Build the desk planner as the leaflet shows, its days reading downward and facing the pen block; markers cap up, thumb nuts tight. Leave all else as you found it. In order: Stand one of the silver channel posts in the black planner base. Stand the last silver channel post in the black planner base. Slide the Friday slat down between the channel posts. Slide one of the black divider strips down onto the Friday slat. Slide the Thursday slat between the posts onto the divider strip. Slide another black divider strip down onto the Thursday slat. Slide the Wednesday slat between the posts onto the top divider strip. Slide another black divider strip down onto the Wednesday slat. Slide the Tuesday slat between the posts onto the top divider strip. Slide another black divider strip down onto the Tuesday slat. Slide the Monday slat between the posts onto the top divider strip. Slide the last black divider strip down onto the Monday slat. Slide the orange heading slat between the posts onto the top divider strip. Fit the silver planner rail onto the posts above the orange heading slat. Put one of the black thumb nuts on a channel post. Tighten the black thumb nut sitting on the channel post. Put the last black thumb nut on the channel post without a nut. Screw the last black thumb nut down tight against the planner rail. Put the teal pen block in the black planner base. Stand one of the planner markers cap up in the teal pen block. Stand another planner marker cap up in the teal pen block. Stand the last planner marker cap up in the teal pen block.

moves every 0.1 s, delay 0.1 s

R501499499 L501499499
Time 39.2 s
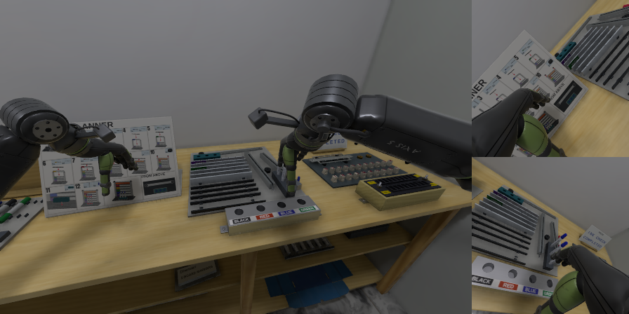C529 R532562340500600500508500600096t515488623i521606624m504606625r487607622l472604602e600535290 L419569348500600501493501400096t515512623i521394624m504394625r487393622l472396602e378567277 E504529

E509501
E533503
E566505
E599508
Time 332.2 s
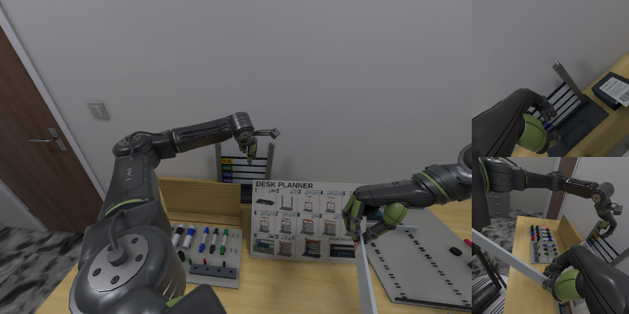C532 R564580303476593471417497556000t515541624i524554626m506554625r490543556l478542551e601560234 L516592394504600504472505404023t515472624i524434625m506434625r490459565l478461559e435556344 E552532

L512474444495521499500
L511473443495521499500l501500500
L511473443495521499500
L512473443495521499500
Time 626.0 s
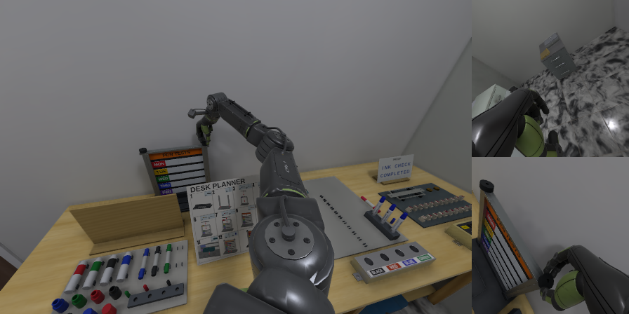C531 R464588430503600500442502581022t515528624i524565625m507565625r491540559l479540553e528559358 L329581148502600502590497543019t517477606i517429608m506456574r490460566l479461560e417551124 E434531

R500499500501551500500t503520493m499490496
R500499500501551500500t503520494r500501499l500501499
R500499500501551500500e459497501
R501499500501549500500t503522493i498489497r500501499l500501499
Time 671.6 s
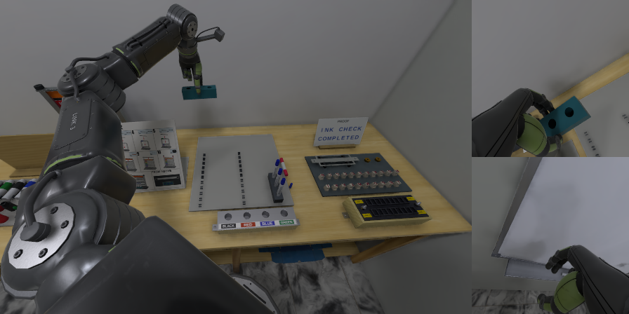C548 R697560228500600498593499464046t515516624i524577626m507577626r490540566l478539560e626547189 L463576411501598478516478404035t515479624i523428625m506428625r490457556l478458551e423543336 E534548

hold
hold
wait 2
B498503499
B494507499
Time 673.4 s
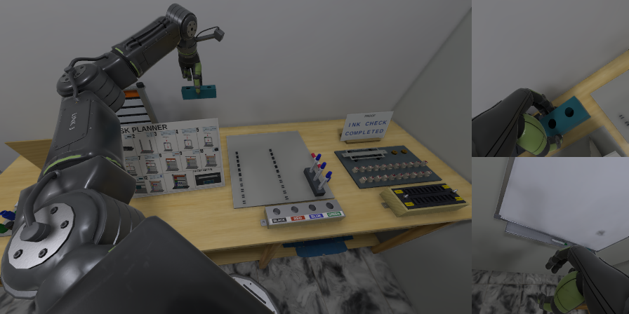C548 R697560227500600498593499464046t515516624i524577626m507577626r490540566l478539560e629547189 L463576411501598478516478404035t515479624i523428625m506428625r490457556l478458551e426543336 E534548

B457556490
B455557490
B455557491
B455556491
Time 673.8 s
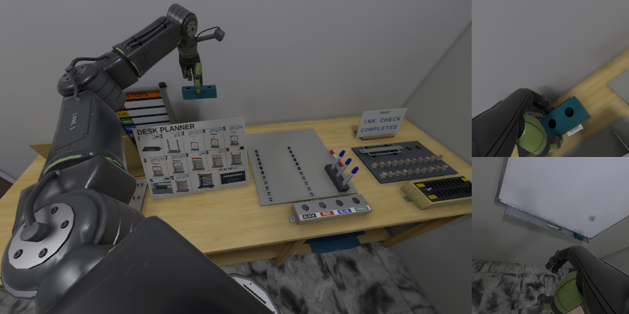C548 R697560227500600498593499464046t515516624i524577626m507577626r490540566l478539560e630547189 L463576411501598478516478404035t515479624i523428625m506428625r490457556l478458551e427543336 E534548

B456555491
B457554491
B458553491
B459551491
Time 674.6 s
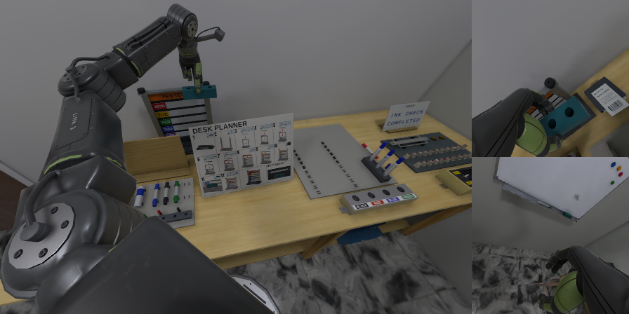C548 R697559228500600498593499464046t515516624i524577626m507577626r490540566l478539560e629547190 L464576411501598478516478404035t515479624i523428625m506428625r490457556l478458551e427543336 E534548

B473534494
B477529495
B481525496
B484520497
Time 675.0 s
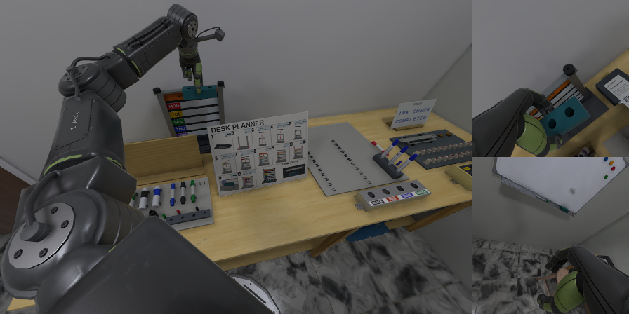C548 R697559228500600498593499464046t515516624i524577626m507577626r490540566l478539560e628547190 L464576411502598478516478404035t515479624i523428625m506428625r490457556l478458551e426543337 E534548

B488515498
B493509498
B497504499
hold
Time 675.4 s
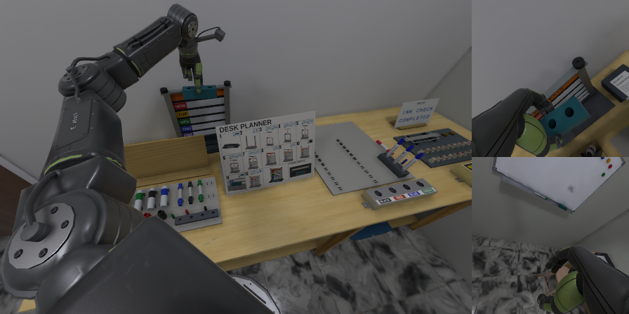C548 R697559228500600498593499464046t515516624i524577626m507577626r490540566l478539560e627547189 L464576411502598478516478404035t515479624i523428625m506428625r490457556l478458551e425543337 E534548

hold
hold
hold
hold
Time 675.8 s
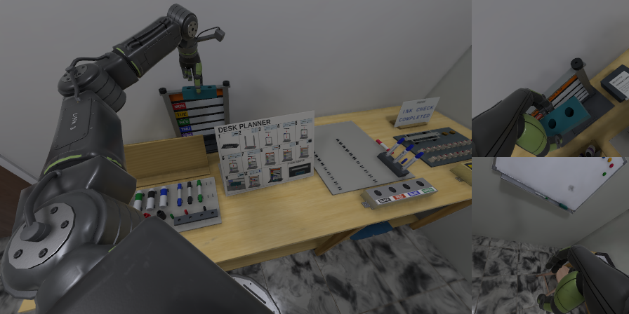C548 R697560228500600498593499464046t515516624i524577626m507577626r490540566l478539560e625547189 L464576411501598478516478404035t515479624i523428625m506428625r490457556l478458551e423543336 E534548

hold
hold
hold
L501499491500499500500
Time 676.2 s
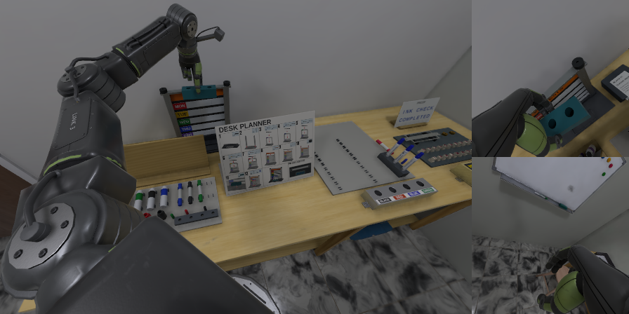C548 R697560227500600498593499464046t515516624i524577626m507577626r490540566l478539560e626547189 L464576411501598478516478404035t515479624i523428625m506428625r490457556l478458551e424543336 E534548

L502499480500498500500
L503502468499497501500
L504509462498497501500
L501529476498497501500
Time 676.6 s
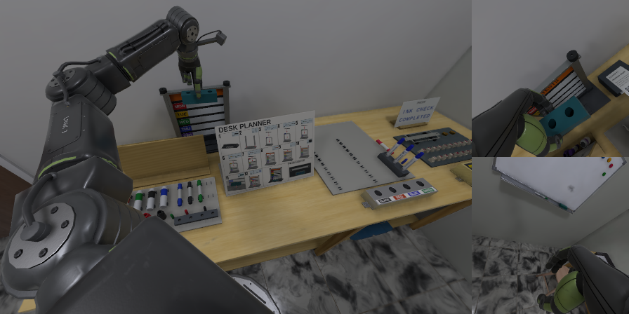C548 R697560227500600498593499464046t515516624i524577626m507577626r490540566l478539560e626547189 L465577401501597478519478404035t515479624i523428625m506428625r490457556l478458551e419544334 E534548

L498549495499497501500
L496559508499498500500
L495559514499498500500
L494558515e508511506
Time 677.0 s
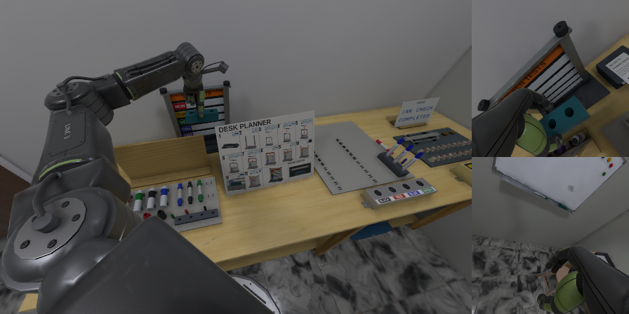C548 R697560228500600498593499464046t515516624i524577626m507577626r490540566l478539560e626547189 L464599400501597476523476406035t515479624i523428625m506428625r490457556l478458551e415550332 E534548

L494557514500499500500
L495556513500499500500
L495557513500499500500
L496553513500499500500
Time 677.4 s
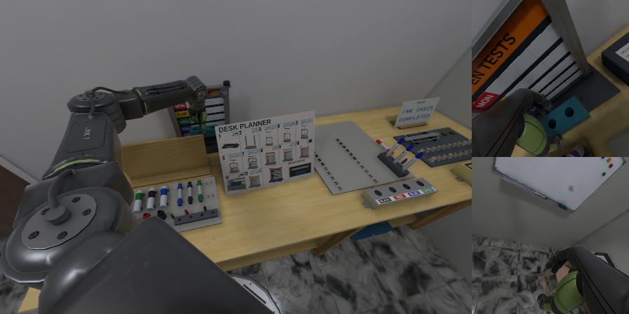C548 R697560228500600498593499464046t515516624i524577626m507577626r490540566l478539560e626547189 L463624406501597474524475406035t515479624i523428625m506428625r490457556l478458551e419556335 E534548

L496546512
R499499499 L497534508501499500500
L498521505
L499509502
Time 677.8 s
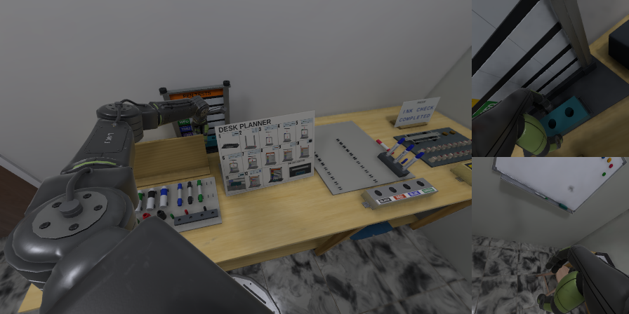C548 R697560227500600498593499464046t515516624i524577626m507577626r490540566l478539560e626547189 L461643410502597474526475407035t515479624i523428625m506428625r490457556l478458551e427565337 E534548

L499501500
hold
hold
L498502502498500500500
L497506504496501499500
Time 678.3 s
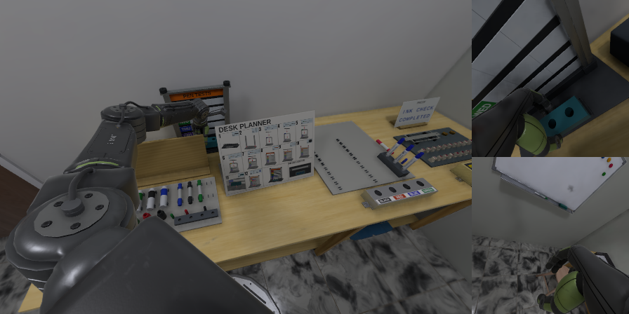C548 R697560227500600498593499464046t515516624i524577626m507577626r490540566l478539560e626547189 L461645411501597475526475407035t515479624i523428625m506428625r490457556l478458551e428566338 E534548

L498507502496501499500
L499506500
L501503500
L501501500
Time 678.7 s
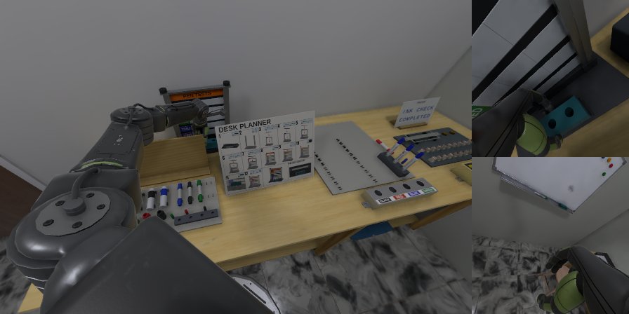C548 R697560227500600498593499464046t515516624i524577626m507577626r490540566l478539560e626547189 L460648412502595470525471408035t515479624i523428625m506428625r490457556l478458551e432568338 E534548

L501500500500500499500
L501500500501500497500
L500500500501500496500
L498500499501500496500
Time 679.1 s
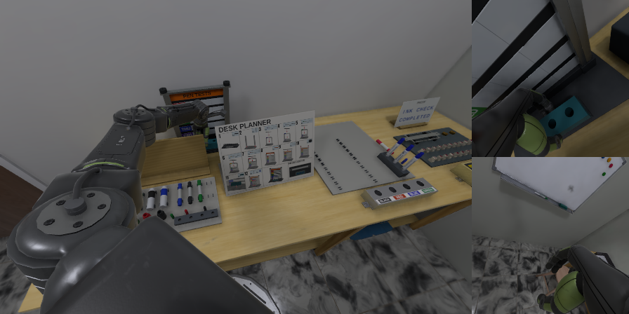C548 R697560227500600498593499464046t515516624i524577626m507577626r490540566l478539560e626547189 L461649413504595471524471408035t515479624i523428625m506428625r490457556l478458551e433569339 E534548

L498500500502500498500
L498500501503500500500
L498500500504499501500
L499500498505499501500e494495498
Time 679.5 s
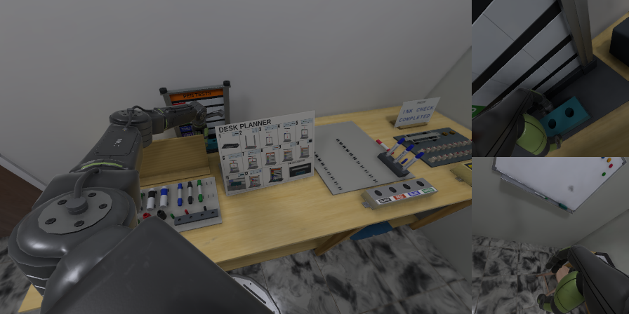C548 R697560227500600498593499464046t515516624i524577626m507577626r490540566l478539560e626547189 L461649413507596473523472407035t515479624i523428625m506428625r490457556l478458551e431569338 E534548

L499501497506500502500
L500501497507500502500
L500501497505500501500
L499502498
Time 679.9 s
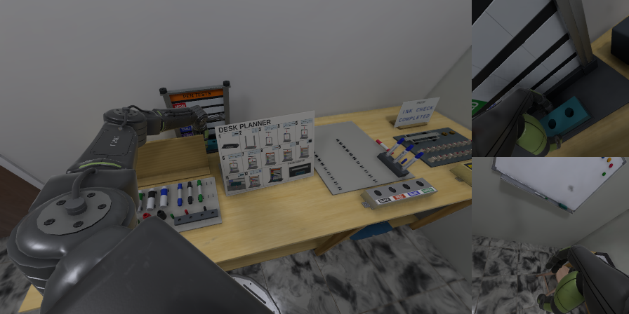C548 R697560227500600498593499464046t515516624i524577626m507577626r490540566l478539560e626547189 L461651413504598482525481405035t515479624i523429625m506428625r490457556l478458551e428568337 E534548

L499501498501500500500
hold
hold
hold
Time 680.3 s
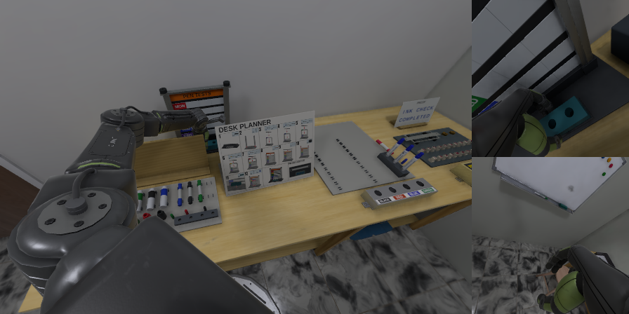C548 R697560227500600498593499464046t515516624i524577626m507577626r490540566l478539560e626547189 L461651412504599484525483405035t515479624i523428625m506428625r490457556l478458551e427568336 E534548

L499499499t501489498i500505499m500506498
Lt499500500i500501500m500501500
Lt500502500i500498500m500498500
Lt500504500i500496500m500496500
Lt500505500i500494500m500494500r500501502l500501501
Lt500504500r500504503l500501503
Lt500502500r500501505l500501503
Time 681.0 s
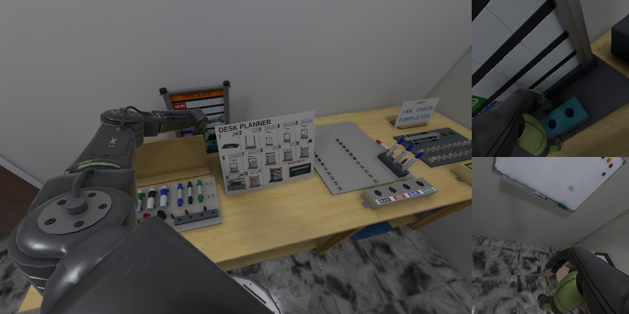C548 R697560227500600498593499464046t515516624i524577626m507577626r490540566l478539560e626547189 L461651412504599484525483405044t515483624i524424625m506424626r490457556l478459551e427568336 E534548

Lr500501504l501501506
Lr500500506
Lt500499500l501501504
Lr500500504l500500502
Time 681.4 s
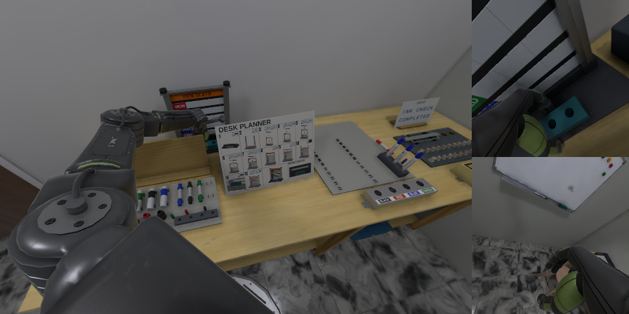C548 R697560227500600498593499464046t515516624i524577626m507577626r490540566l478539560e626547189 L461652412504599484525483405049t515485624i524422625m506421626r490460562l479460557e427568336 E534548

Ll500500501
L500495500l500500501
L500487500
L500476498
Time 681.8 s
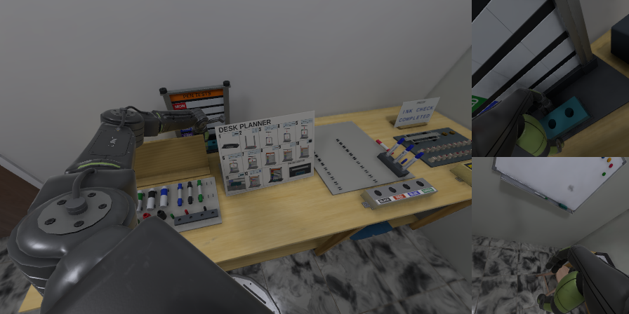C548 R697560227500600498593499464046t515516624i524577626m507577626r490540566l478539560e626547189 L461651412504599484525483405048t515485624i524422625m506421626r490460566l478461559e427568336 E534548

L500468495
L501461491
L503455487
L505449487500501500500
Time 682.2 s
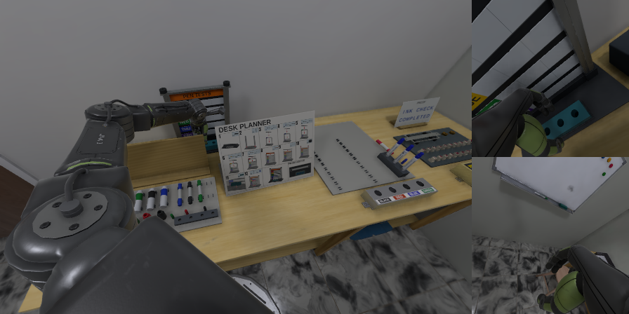C548 R697560227500600498593499464046t515516624i524577626m507577626r490540566l478539560e626547189 L461638410504599484525484404048t515485624i524421625m506421626r490460566l478461560e421563335 E534548

L508445488500502500500e490480497
L512444489500504500500
L516442491500505499500
L520442491500506499500
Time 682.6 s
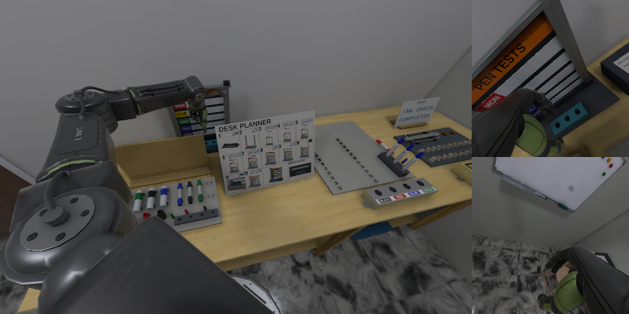C548 R697559228500600498593499464046t515516624i524577626m507577626r490540566l478539560e626547189 L465614405503599485522484404048t515485624i524421625m506421626r490460566l478461560e415554333 E534548

L526444489500508500500
L534453486501511500500
L544464482502514499500
L551477479503516499500e520491510
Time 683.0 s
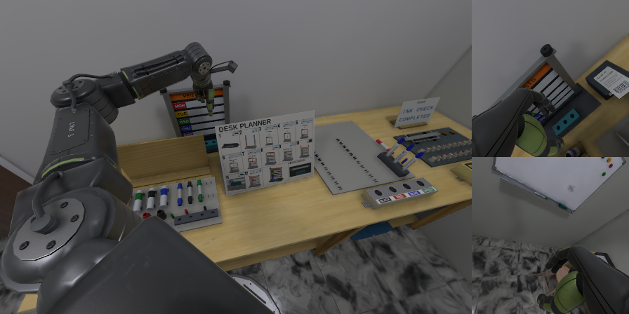C548 R697559228500600498593499464046t515516624i524577626m507577626r490540566l478539560e626547189 L477591400502599486509486401048t515485624i524421625m506421626r490460566l478461560e418549334 E534548

L555489477503517499500e523493511
L557497476503518499500e525497511
L556500476503518499500e528499511
L556500475502518499500e529500510
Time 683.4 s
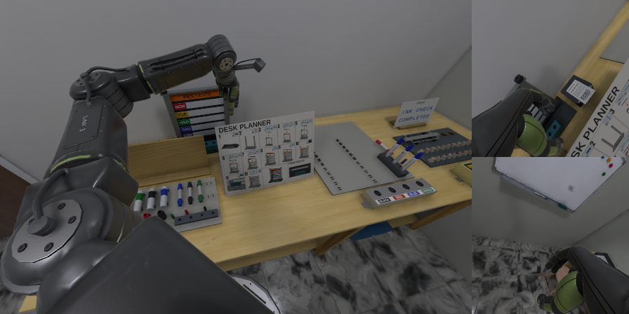C548 R697560228500600498593499464046t515516624i524577626m507577626r490540566l478539560e626547189 L500586391500600490484490402048t515485624i524421625m506421626r490460566l478461560e427547338 E534548

L556499476502518498500e531498509
L557500476503518498500
L556500476503518499500
L553507477503518499500
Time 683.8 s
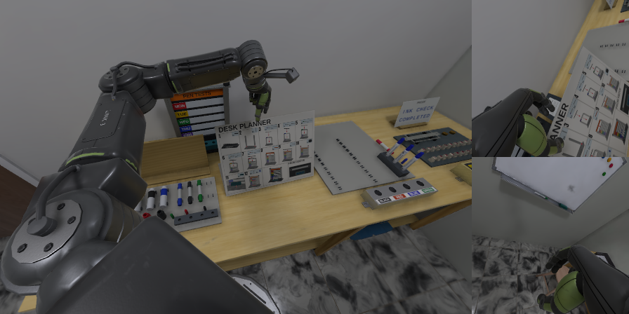C548 R697560227500600498593499464046t515516624i524577626m507577626r490540566l478539560e625547189 L526586381499600494458495410048t515485624i524421625m506421626r490460566l478461560e441546343 E534548

L549520479503516498500
L541531482502513498500
L530537487501510499500e523514501
L519534491501507499500
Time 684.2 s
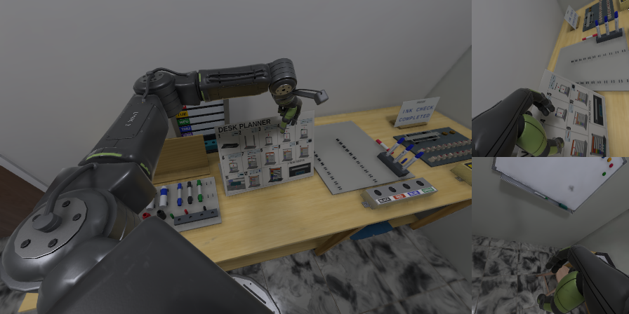C548 R697560228500600498593499464046t515516624i524577626m507577626r490540566l478539560e625547189 L548594372499600499437498422048t515485624i524421625m506421626r490460566l478461560e455550345 E534548

L512524493501505499500
L506514496
hold
L499500500
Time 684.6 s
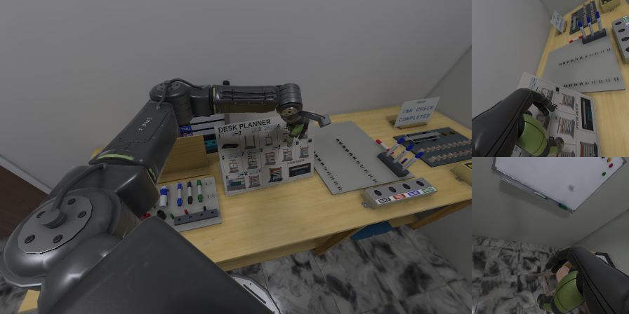C548 R697560227500600498593499464046t515516624i524577626m507577626r490540566l478539560e625547189 L555605369500600500431499428048t515485624i524421625m506421626r490460566l479461560e460555344 E534548

hold
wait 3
L497499500
hold
hold
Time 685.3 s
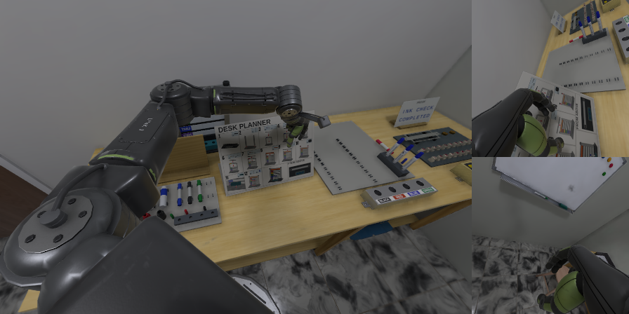C548 R697560227500600498593499464046t515516624i524577626m507577626r490540566l478539560e625547189 L555606369500600500431500427048t515485624i524421625m506421626r490460566l478461560e460555344 E534548

hold
B502499500
B506494499
B513488498
B520481498
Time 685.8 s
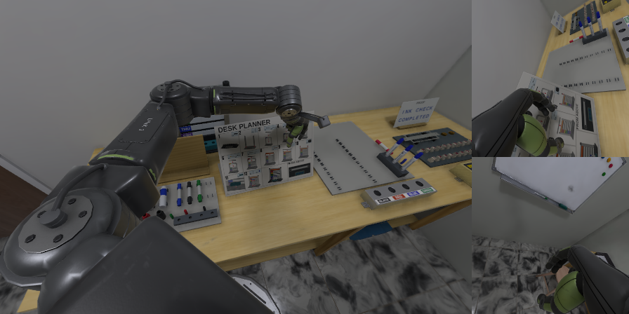C548 R697559228500600498593499464046t515516624i524577626m507577626r490540566l478539560e626547189 L555605369500600500431500427048t515485624i524421625m506421626r490460566l479461560e461555345 E534548

B527475497
B533470496
B538466496
B542461496
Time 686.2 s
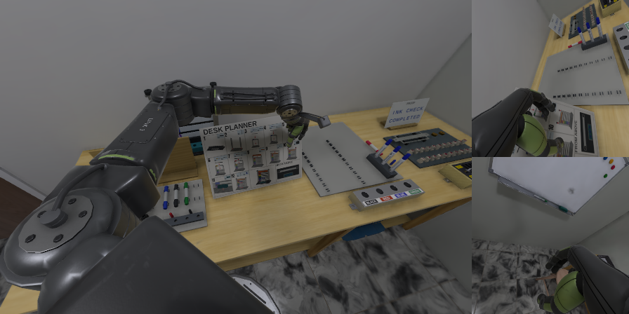C548 R697560228500600498593499464046t515516624i524577626m507577626r490540566l478539560e626547190 L555606369500600500431500427048t515485624i524421625m506421626r490460566l479461560e462555345 E534548

B545458495
B547456494
B549454494
B550453494
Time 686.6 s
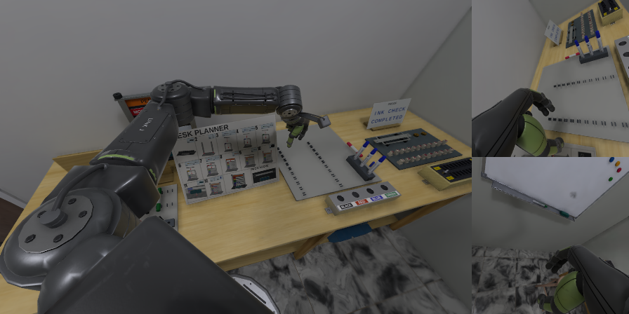C548 R697560228500600498593499464046t515516624i524577626m507577626r490540566l478539560e626547189 L555606369500600500431500427048t515485624i524421625m506421626r490460566l479461560e461555344 E534548

B551453494
B549456494
B546457495
B543460495
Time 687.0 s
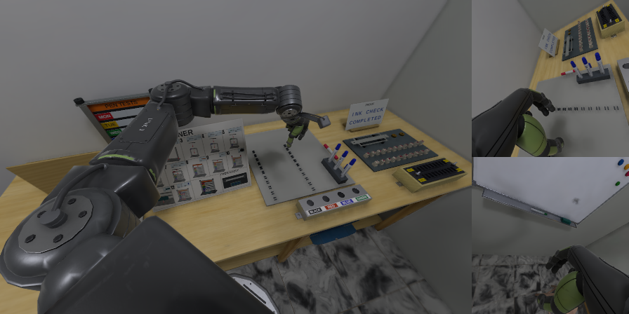C548 R697560228500600498593500464046t515516624i524577626m507577626r490540566l478539560e625547189 L554606369500600500431499427048t515485624i524421625m506421626r490460566l479461560e460555344 E534548

B539463495
B535468496
B529473497
B524478497
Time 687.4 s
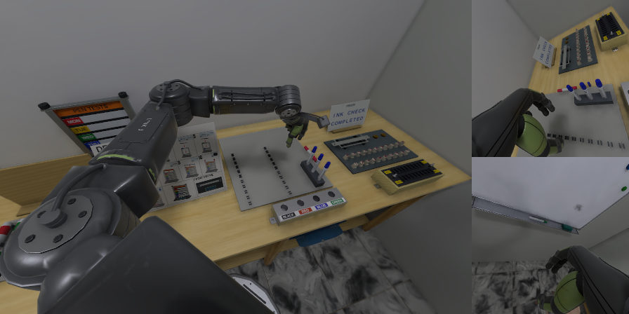C548 R696560227500600498593500464046t515516624i524577626m507577626r490540566l478539560e624547188 L554606369500600500431499427048t515485624i524421625m506421626r490460566l479461560e459555344 E534548

B517484498
B511490499
hold
hold
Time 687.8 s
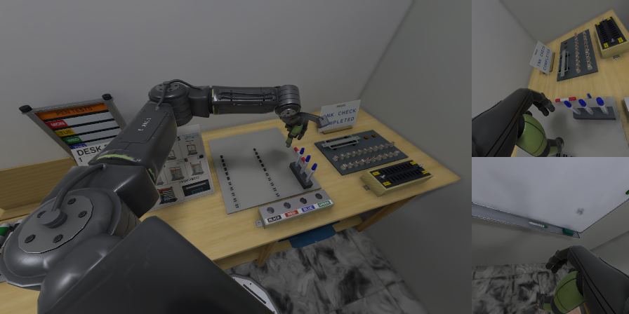C548 R696560227500600498593500464046t515516624i524577626m507577626r490540566l478539560e624547188 L553606369500600500431499427048t515485624i524421625m506421626r490460566l479461560e458555344 E534548

hold
hold
hold
hold
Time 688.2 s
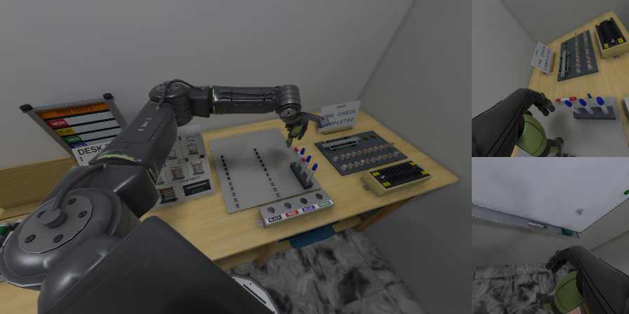C548 R697559227500600498593499464046t515516624i524577626m507577626r490540566l478539560e626547189 L555605369500600500431500427048t515485624i524421625m506421626r490460566l479461560e461555345 E534548

hold
hold
hold
L503502501t500495500i500505500m500505500
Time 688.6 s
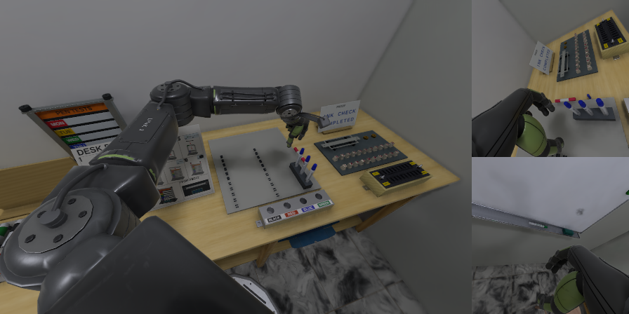C548 R697560228500600498593499464046t515516624i524577626m507577626r490540566l478539560e625547189 L555606369500600500431499427048t515485624i524421625m506421626r490460566l479461560e460555344 E534548

L510505504
L517510507t500495500i500505500m500505500
L522513509t500496500i500505500m500506500
R499499500 L524514510t500496500i500504500
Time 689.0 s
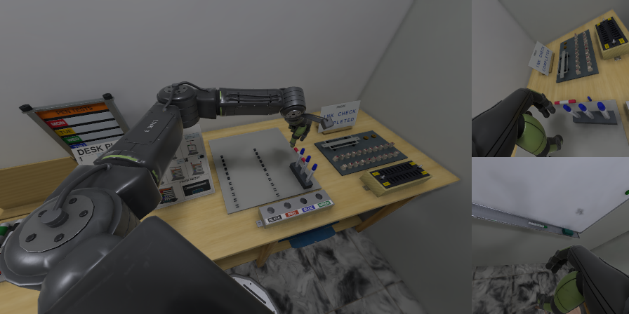C548 R697560227500600498593499464046t515516624i524577626m507577626r490540566l478539560e625547189 L559608371500600500431499427039t515480624i524426625m506426626r490460566l479461560e465557344 E534548

L523513510501501499500t500498500i500501500m500501500
L518511508t501491498i500505499m500504498r500500499l500500498
L512507505t500497499i500502499m500502499r500501500l501500500
L505502502t500492498i500505499m500505499r500500498l501500498
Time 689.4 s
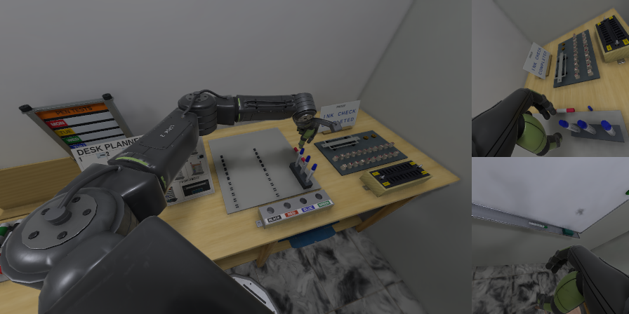C548 R697560228500600498593499464046t515516624i524577626m507577626r490540566l478539560e625547189 L569615375500600500431500428030t515475624i524430625m506431625r490460566l478461559e476560341 E534548

Lt499503501i500498501m500498501r500500501l500500501
Li500498501
L498499500500500500500
hold
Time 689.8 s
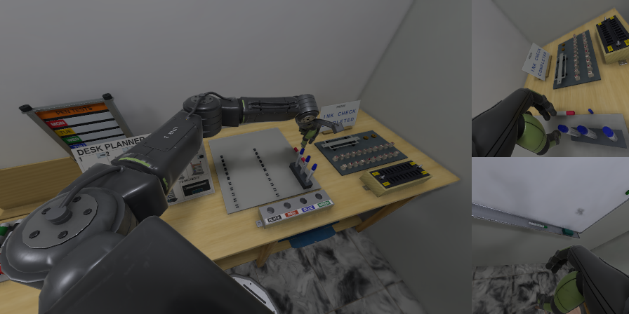C548 R697560228500600498593499464046t515516624i524577626m507577626r490540566l478539560e625547189 L571615376500600500431500428027t515473624i524432625m506432625r490460566l479461559e478561341 E534548

L499499499
hold
hold
L498506501
L498513501
